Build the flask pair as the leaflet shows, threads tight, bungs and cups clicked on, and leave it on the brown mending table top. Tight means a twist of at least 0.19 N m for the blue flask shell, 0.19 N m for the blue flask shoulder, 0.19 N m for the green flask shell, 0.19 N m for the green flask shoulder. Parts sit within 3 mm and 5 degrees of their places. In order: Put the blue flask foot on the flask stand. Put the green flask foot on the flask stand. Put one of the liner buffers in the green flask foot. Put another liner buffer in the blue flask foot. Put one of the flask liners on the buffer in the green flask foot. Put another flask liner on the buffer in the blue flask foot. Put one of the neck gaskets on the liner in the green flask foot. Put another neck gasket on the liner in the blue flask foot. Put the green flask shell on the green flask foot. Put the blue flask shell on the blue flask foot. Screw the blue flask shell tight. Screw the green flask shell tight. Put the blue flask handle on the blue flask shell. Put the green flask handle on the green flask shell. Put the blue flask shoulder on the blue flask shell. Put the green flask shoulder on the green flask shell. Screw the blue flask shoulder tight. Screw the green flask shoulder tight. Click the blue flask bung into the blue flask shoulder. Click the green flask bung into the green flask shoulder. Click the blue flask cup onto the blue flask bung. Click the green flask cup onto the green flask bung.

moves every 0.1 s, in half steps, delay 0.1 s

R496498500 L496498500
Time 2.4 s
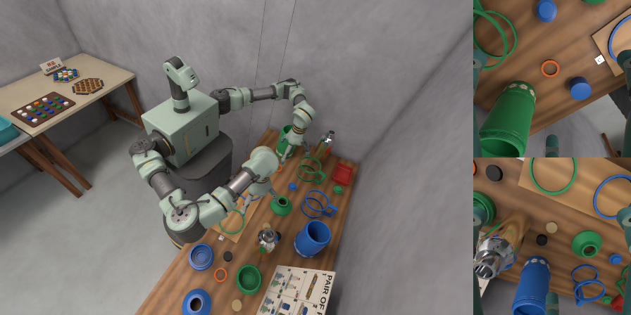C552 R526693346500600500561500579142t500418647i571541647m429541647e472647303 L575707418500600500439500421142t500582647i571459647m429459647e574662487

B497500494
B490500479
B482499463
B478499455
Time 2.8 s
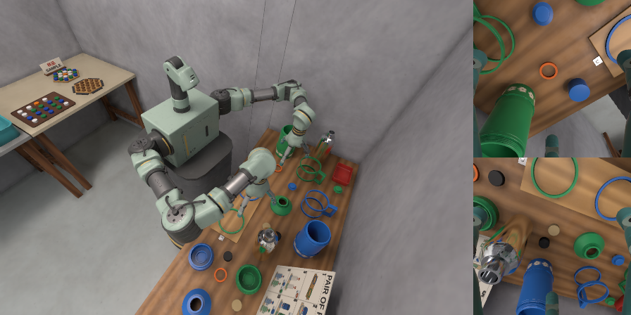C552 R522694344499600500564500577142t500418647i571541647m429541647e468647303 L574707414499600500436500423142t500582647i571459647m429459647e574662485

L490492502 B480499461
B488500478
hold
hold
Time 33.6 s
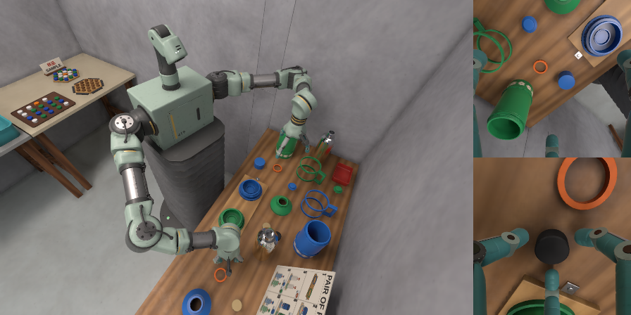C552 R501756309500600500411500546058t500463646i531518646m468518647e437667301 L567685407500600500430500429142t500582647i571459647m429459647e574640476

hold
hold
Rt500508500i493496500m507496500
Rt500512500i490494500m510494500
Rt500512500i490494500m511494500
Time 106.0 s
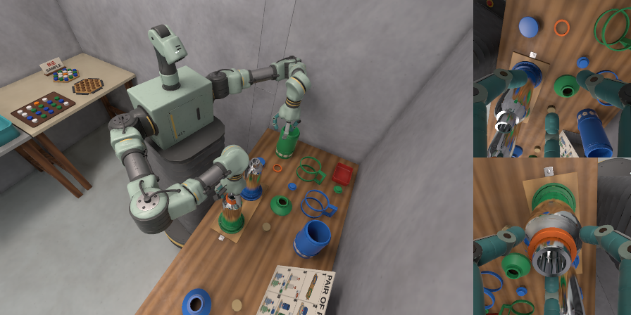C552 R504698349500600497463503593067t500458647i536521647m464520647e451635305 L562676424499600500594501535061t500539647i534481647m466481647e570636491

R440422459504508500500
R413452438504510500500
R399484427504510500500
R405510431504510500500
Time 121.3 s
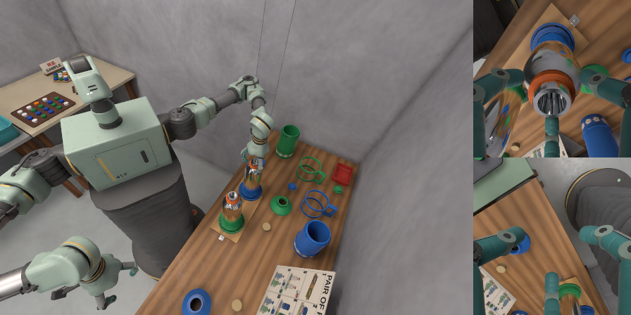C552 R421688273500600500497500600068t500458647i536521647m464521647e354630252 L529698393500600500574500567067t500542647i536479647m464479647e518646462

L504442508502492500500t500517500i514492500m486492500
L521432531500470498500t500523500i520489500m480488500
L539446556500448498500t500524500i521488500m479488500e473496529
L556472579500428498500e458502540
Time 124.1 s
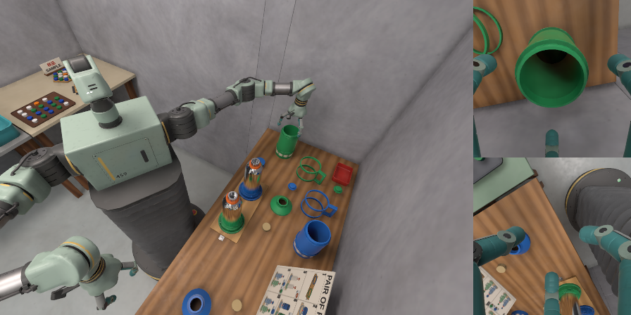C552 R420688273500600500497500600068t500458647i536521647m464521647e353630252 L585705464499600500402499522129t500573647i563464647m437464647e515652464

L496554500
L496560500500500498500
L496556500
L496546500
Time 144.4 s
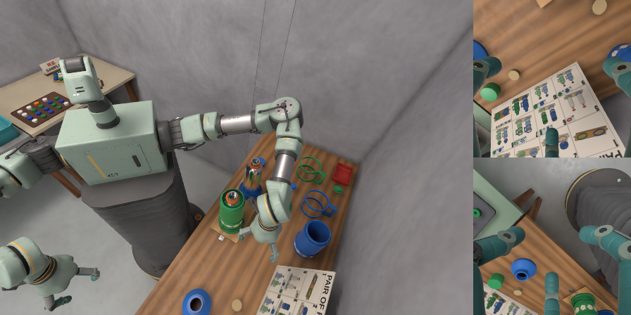C552 R392688272500600500522500597068t500458647i536521647m464521647e322630269 L528688305500600500554499584120t500568647i558466647m441466647e541611372

hold
hold
hold
hold
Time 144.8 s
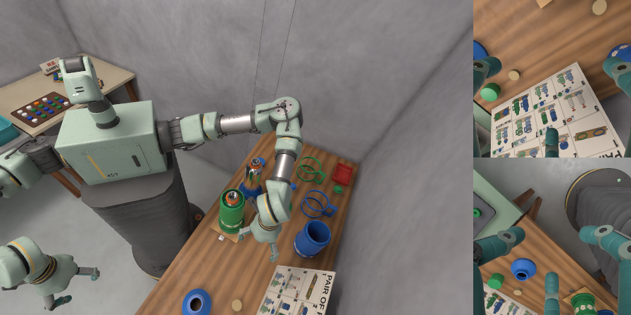C552 R393688272500600500522500597068t500458647i536521647m464521647e322630269 L529688305500600500554500584120t500568647i558466647m441466647e541611372

hold
L524502509500488500500t500505500i505497500m496498500
L553508517500474500500
L583514526500460500500
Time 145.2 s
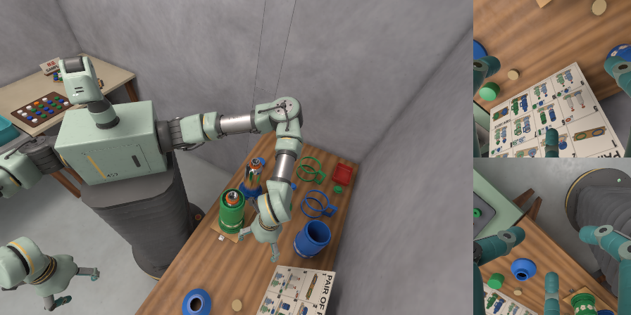C552 R392688272500600500522500597068t500458647i536521647m464521647e322630269 L530689305500600501552499586125t500571647i561465647m439465647e541611372

L595516529500454500500
L601516531500452498500
L601518531500450498500
L601516529500450498500
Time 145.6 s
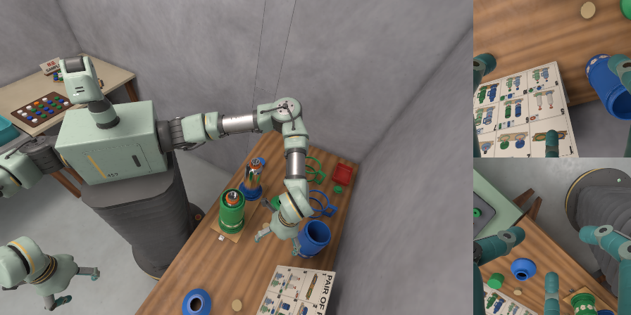C552 R393688272500600500522500597068t500458647i536521647m464521647e322630269 L546692309500600500529500596130t500573647i563463647m437464647e543615378

L601516529500450498500e510530510
L603516529500450498500
L603518531500450498500
L603518531500450498500
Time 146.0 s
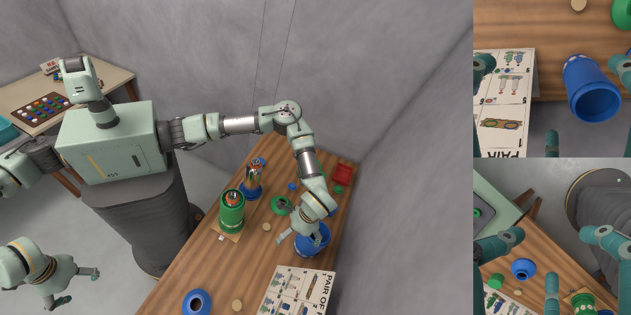C552 R393688272500600500522500597068t500458647i536521647m464521647e322630269 L563695314500600500500500600130t500573647i563463647m437464647e545620381

L601518531500452498500
L599518531500452498500
L597522529500452498500
L579530524500456498500
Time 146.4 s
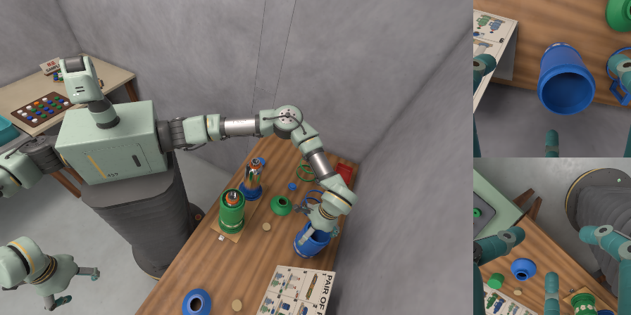C552 R393688272500600500522500597068t500458647i536521647m464521647e322630269 L580699319500600501473499596130t500573647i563463647m437464647e546623379

L555536517498464498500
L530530509498476498500
hold
hold
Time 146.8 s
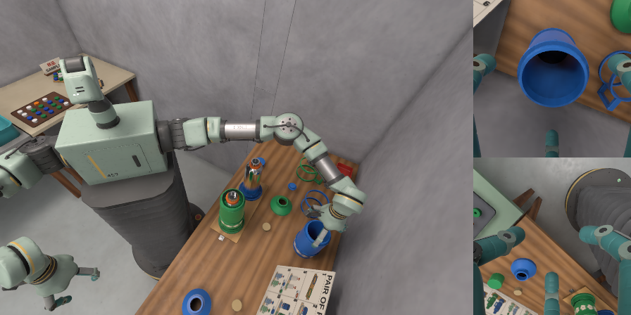C552 R393688272500600500522500597068t500458647i536521647m464521647e322630269 L589705321500600500455500589130t500573647i563463647m437464647e546626374

L496496504
hold
hold
L498514504
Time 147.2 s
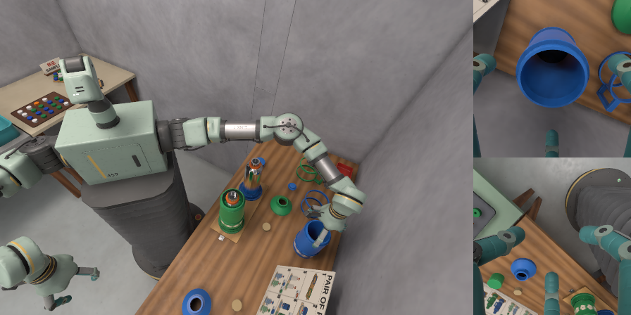C552 R392688272500600500522500597068t500458647i536521647m464521647e322630269 L590705321500600500454500589130t500573647i563463647m437464647e546627374

L498534504
L496552504
L496560502
L496556502500500502500e498518468
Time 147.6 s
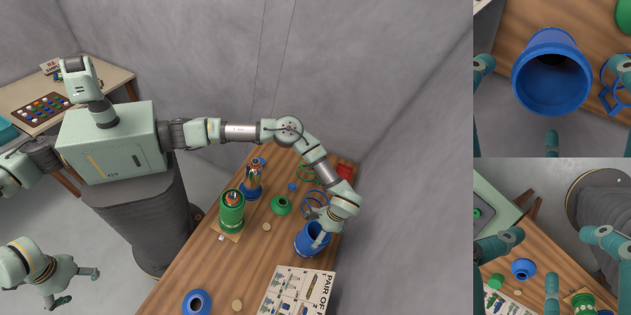C552 R393688272500600500522500597068t500458647i536521647m464521647e322630269 L590711321500600500454500589130t500573647i563463647m437464647e546629374

L496546502e496510466
L496528502500500500500
L496510502
hold
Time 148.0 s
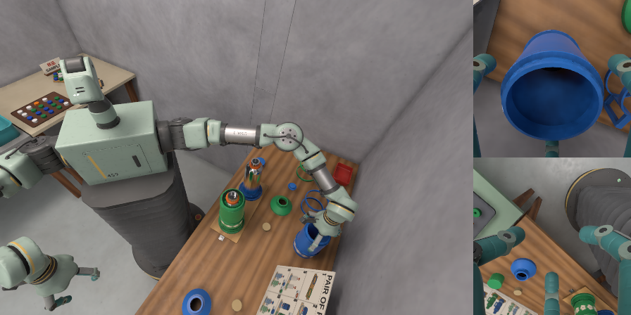C552 R393688272500600500522500597068t500458647i536521647m464521647e322630269 L590719321500600500454499589130t500573647i563463647m437464647e546631370

hold
hold
hold
Lt500491500i494504500m506504500
Lt500487500i491505500m509505500
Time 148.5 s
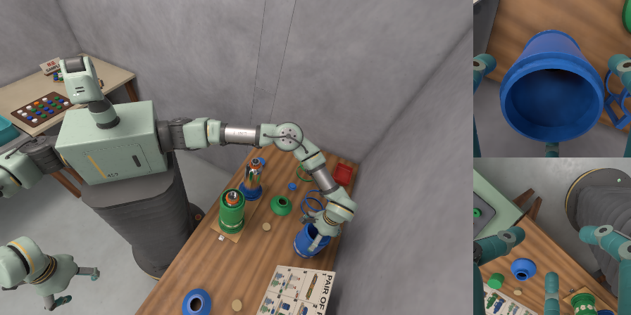C552 R393688272500600500522500597068t500458647i536521647m464521647e322630269 L590719321500600500454500589129t500573647i563464647m437464647e546631370

Li491505500m509505500
Lt500494500i491505500m509505500
Lt500497500i491505500m509505500
Lt500496500i497502500m503502500
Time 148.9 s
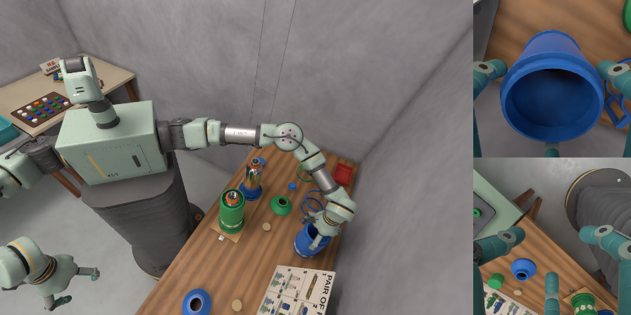C552 R393688272500600500522500597068t500458647i536521647m464521647e322630269 L590719321500600500454500589104t500560647i552470647m448470647e546631370

Lt500499500i501500500m500500499
Lt500493500i484509499m516509499
Lt500480499i467519494m533519494
Lt500469496i456525487m544525488
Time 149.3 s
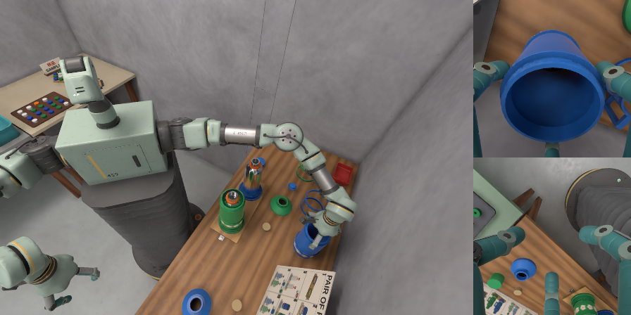C552 R393688272500600500522500597068t500458647i536521647m464521647e322630269 L590719321500600500454500589100t500559647i550472647m450472646e546631370

Lt500468496i457523488m543523488
Li458522488
L492482502500506500500
L482456501500514500500i457522488
L460432498500526500500t500469496m542522489
L430420495500536500500t500470496i458521489
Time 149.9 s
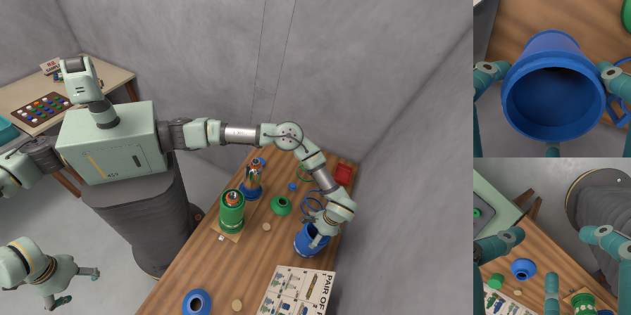C552 R393688272500600500522500597068t500458647i536521647m464521647e322630269 L589717321500600500456499590098t500558647i549473647m451473646e546630370

L406418492500544500500
L392422491500548500500
L386428491500548500500e492462538
L386432491500548500500
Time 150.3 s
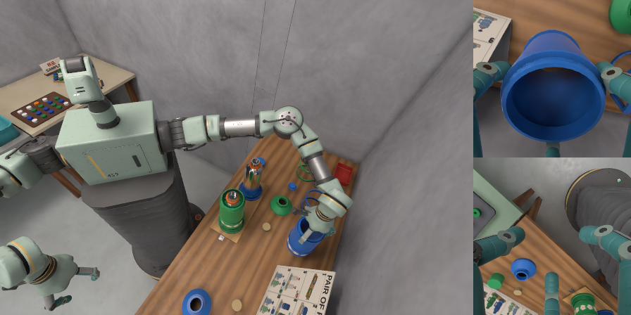C552 R392688272500600500522500597068t500458647i536521647m464521647e322630269 L577705319500600500477500597098t500558647i549473647m451473646e545621379

L386434489500548502500
L386432489500550502500
L384432489500550502500
L384432491500548500500
